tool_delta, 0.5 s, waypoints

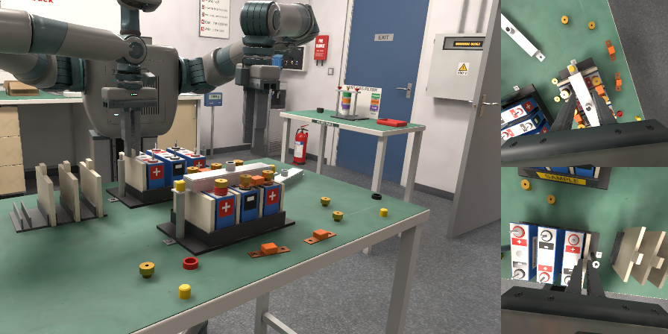R -302 250 1023, 1 100 0, -77 0 -64, 9. L 14 175 885, -1 100 0, 43 0 -90, 41. Base. Camera 378, 1 26 97, 100 -5 0

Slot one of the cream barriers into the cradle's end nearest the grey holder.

R500500505500500500515 L500500500 B500500500
